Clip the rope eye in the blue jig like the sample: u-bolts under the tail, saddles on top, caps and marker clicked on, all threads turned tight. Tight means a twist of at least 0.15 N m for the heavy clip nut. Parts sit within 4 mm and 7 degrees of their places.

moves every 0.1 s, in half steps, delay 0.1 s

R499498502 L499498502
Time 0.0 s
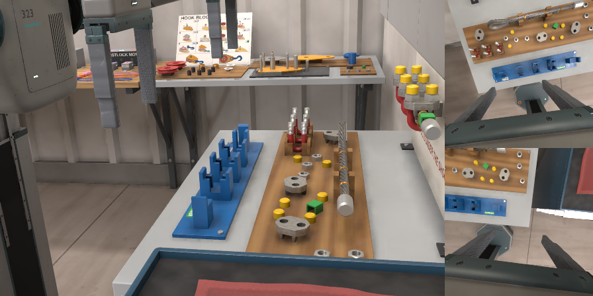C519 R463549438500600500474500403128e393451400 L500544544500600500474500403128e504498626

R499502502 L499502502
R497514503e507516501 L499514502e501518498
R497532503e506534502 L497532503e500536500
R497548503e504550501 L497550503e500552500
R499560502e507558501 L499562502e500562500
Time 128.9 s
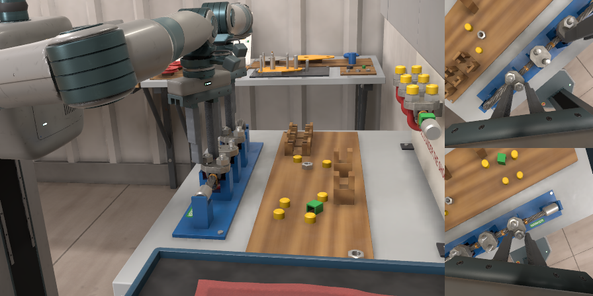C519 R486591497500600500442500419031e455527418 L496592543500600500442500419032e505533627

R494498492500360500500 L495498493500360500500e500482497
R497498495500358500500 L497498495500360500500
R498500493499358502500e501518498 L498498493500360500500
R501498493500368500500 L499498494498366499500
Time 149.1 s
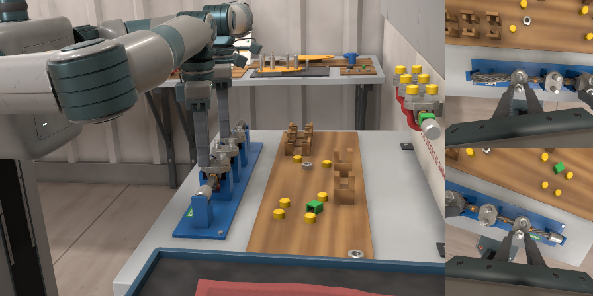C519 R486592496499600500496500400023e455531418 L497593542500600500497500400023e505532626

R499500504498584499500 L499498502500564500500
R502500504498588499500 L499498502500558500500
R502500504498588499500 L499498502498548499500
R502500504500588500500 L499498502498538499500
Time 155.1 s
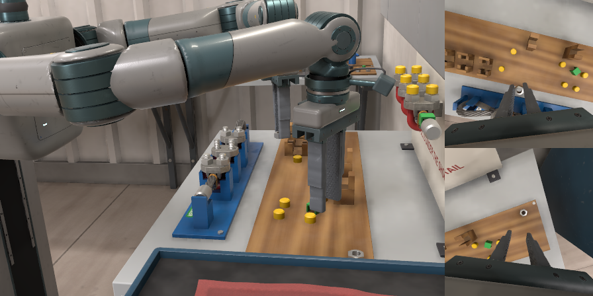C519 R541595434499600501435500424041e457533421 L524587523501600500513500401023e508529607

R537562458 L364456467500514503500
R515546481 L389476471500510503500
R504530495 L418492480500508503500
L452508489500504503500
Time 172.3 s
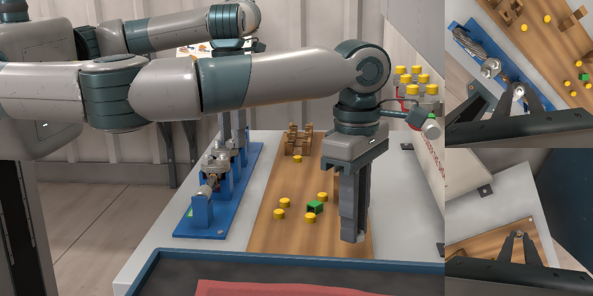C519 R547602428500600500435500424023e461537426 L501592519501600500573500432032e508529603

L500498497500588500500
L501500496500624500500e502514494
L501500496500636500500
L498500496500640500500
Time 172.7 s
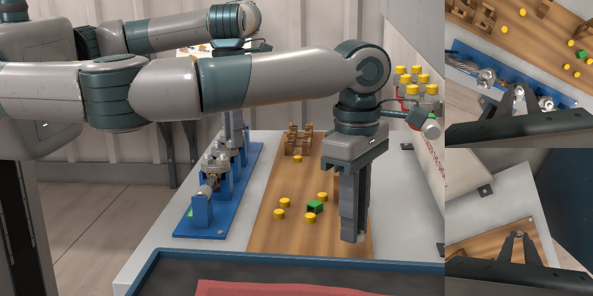C519 R547602428500600500435500424023e461537426 L502592518500600500521500402025e509530602

L498500496500640500500
L495500496500640500500
L495500496501640498500
L494500498501642498500
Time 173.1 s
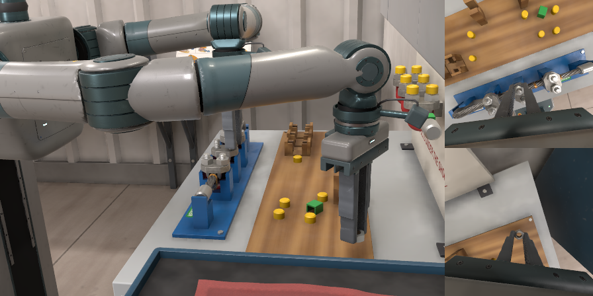C519 R547602428500600500435500424023e461537426 L501592517500600500442500419023e509533601

L494500498501634498500e501508493
L494500501500594500500
L496500502500550500500
hold
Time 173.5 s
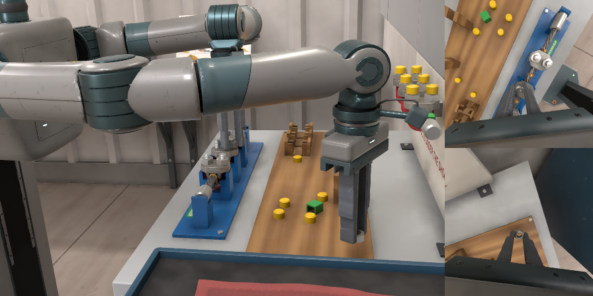C519 R546602428500600500435500424023e461537426 L501592516500600500406500467023e509534600

hold
hold
hold
L500498503500454500510
L502498504500406500509
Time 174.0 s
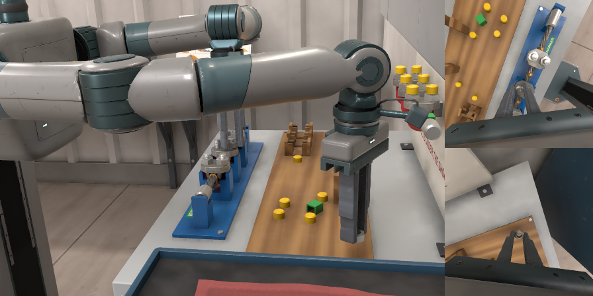C519 R546602428500600500435500424023e461537426 L501592516500600500405500468025e509534600

L503498505500372500500
L503498505500362500500
L502498507500360500500
L501498508500358500500
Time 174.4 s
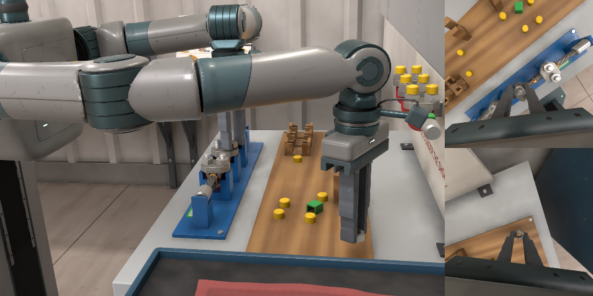C519 R547602428500600500435500424023e461537426 L502592517500600500450500413032e509533601

L498498509500358500500e499488507
L498498509500360500500e498482509
L496498507500360500500
L495498506500368500500
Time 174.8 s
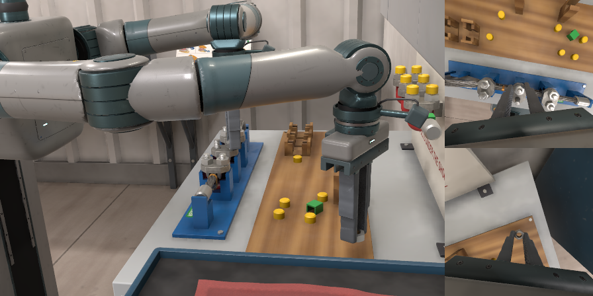C519 R547602428500600500435500424023e461537426 L502592518500600500531500405032e508530603

L496498505500406500500
L496498502498458499468
L497498500498530499500
L500498497500588500500
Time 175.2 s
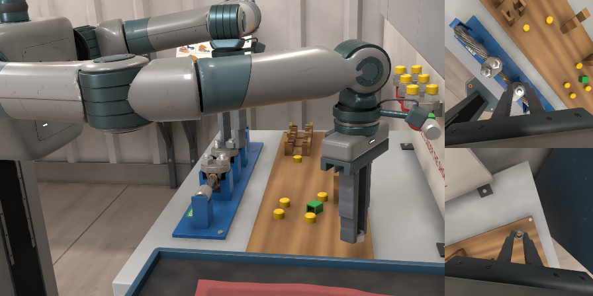C519 R547602428500600500435500424023e461537426 L501592519500600500572500431023e508529603

L501498496500624500500
L499498494500636500500
L498498496500640500500e502516494
L497498495500642500500
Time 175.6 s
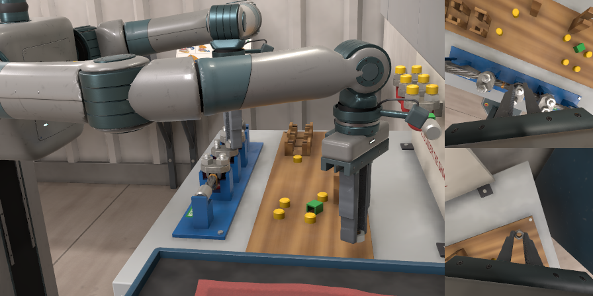C519 R547602428500600500435500424023e461537426 L502592518501600500511500401023e509532602

L495498496500642500500
L494498498500640500500
L494498498502640501500
L493498499503634500500e500506490
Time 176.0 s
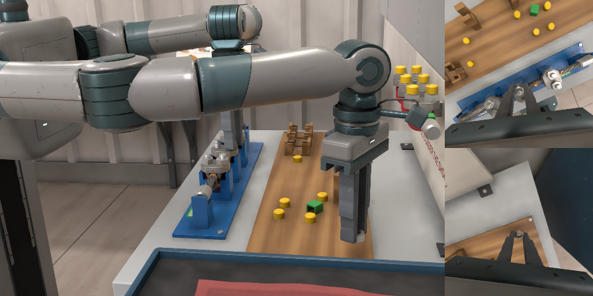C519 R547602428500600500435500424023e461537426 L501592517500600499434500425023e509534601

L494498501501594498500
L496498502501542498510
L499498504500470500509
L502498504502412501500
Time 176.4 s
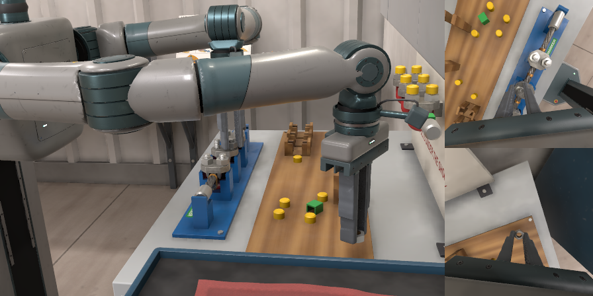C519 R546602428500600500435500424023e461537426 L501592516500600500406500465033e509534601

L503498505500376500500
L503498505500364500500
L502498507500360500500
L499498507500360500500
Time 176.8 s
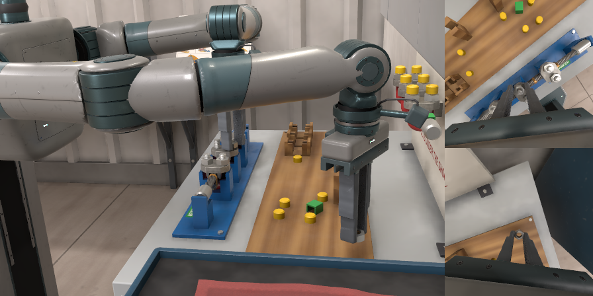C519 R547602428500600500435500424023e461537426 L502592517500600500450500413032e509533601

L498498509500358500500e499488507
L498498509500360500500e499488507
L496498507497360500500e498484509
L495500506497366500500
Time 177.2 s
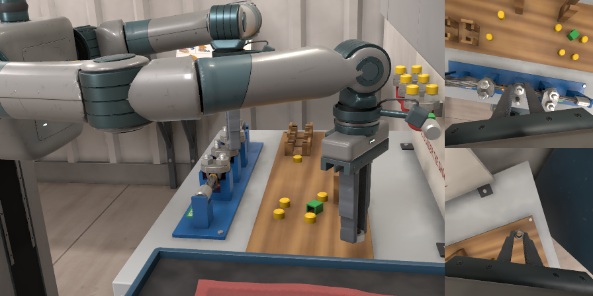C519 R547602428500600500435500424023e461537426 L502592518500600500531500405032e509530602

L495498506500406500500
L497498503500458500468
L498498499500530500500
L500498497500588500500
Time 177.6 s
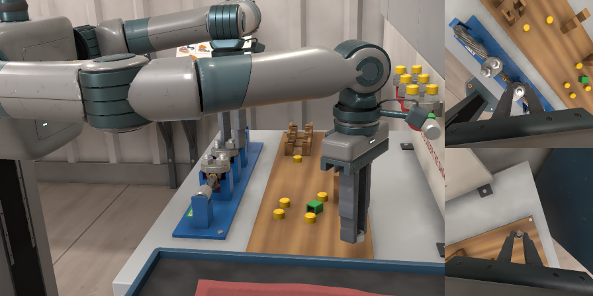C519 R546602428500600500435500424023e461537426 L501592519500600500572500431023e508529603

L501500496500624500500
L499500494500638500500
L498500496500640500500
L497500495500640500500e502516491
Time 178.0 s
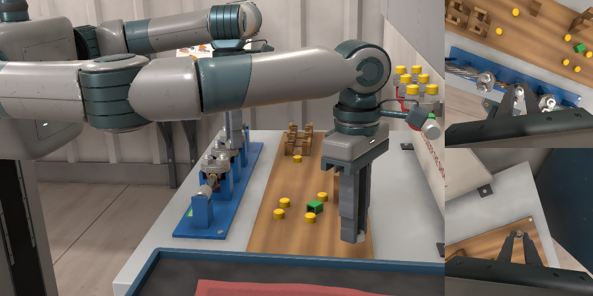C519 R547602428500600500435500424023e461537426 L502592518500600500511500401023e509532602

L495500496500640500500
L494500498500640500500
L491500498500642500500
L493500499501634498500
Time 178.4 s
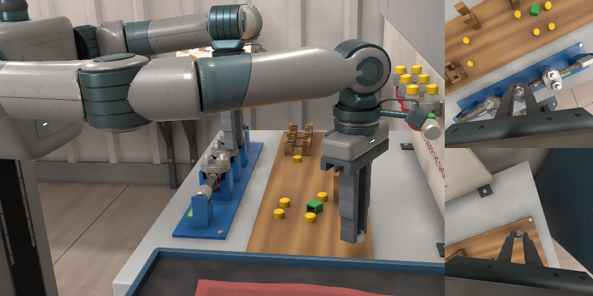C519 R546602428500600500435500424023e461537426 L501592517500600499434500425023e509534601

L494500501501594498500
L496498502503542500510
L499498504502470501509e500496497
L502498504500412500500
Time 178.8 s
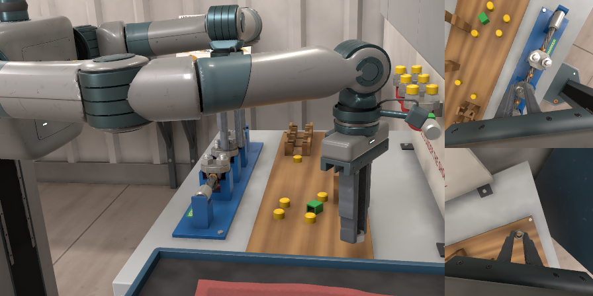C519 R546602428500600500435500424023e461537426 L501592516500600500406500466033e509535600

L503498505500376500500
L502498507500364500500
L502498507500360500500e499490507
L499498507500360500500
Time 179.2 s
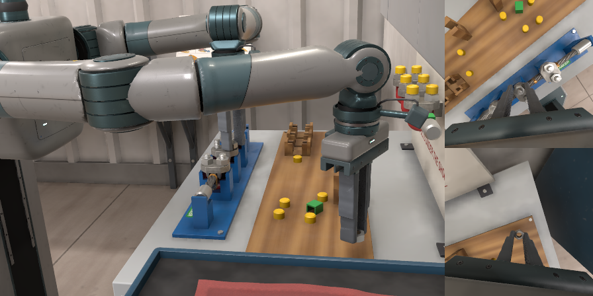C519 R547602428500600500435500424023e461537426 L502592517500600500450500413032e509533601

L498498509500358500500
L498498509500360500500
L496498507498358499500e498486509
L495498506498366499500e498486509
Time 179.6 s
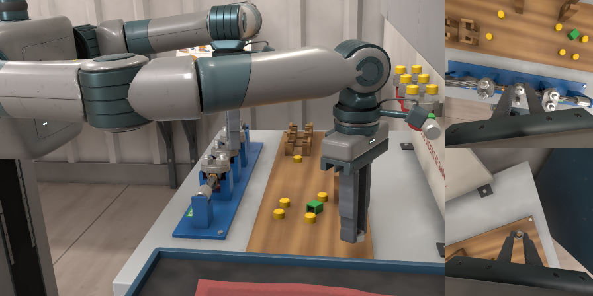C519 R547602428500600500435500424023e461537426 L502592518500600501531500405032e509531602

L496498505498406499500e499492504
L497498503500458500468
L500498500500530500500
L500500497500588500500
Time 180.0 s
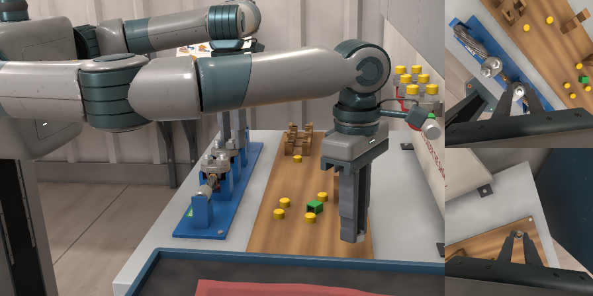C519 R546602428500600500435500424023e461537426 L501592519501600500573500431023e508529603

L501500496500624500500
L499500494500638500500e502516491
L498500496500640500500
L497500495500642500500
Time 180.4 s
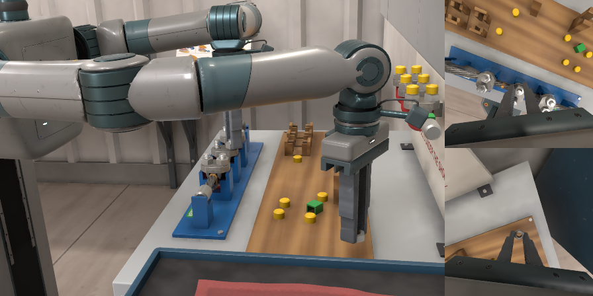C519 R547602428500600500435500424023e461537426 L502592518500600500511500401023e509532602

L495500496500640500500
L494500498502640501500
L493500499501640498500
L493500499501634498500e500508490
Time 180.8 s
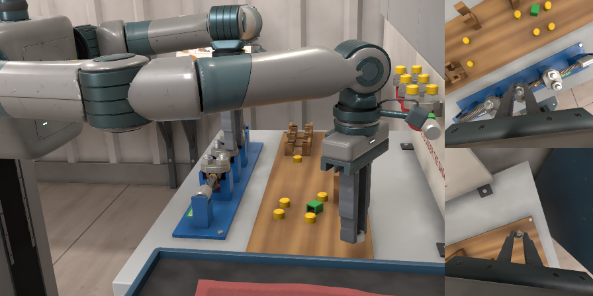C519 R547602428500600500435500424023e461537426 L501592517500600499434500425023e509534601

L494500501501596498500
hold
hold
hold
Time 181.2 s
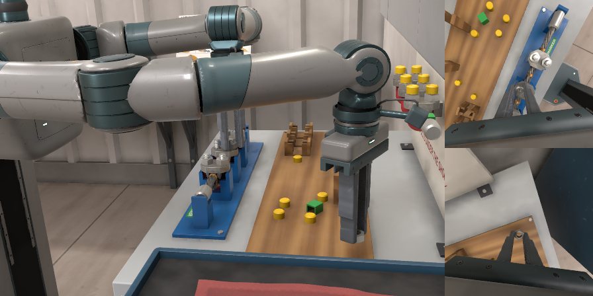C519 R546602428500600500435500424023e461537426 L501592516500600499405500468023e509535600

hold
L501498506500454500510
L502498507500406500509
L502498507500372500500
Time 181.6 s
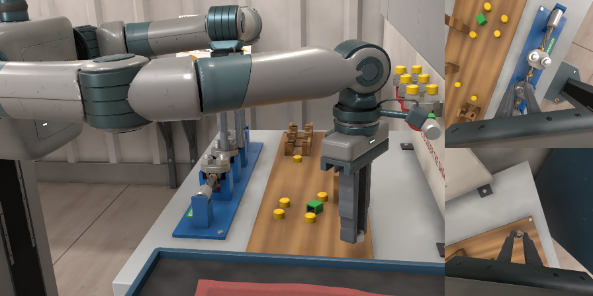C519 R547602428500600500435500424023e461537426 L501592516500600499410500457033e509534601

L501498506500362500500
L501498506500360500500
L501498506500358500500e499488504
L501498508500358500500
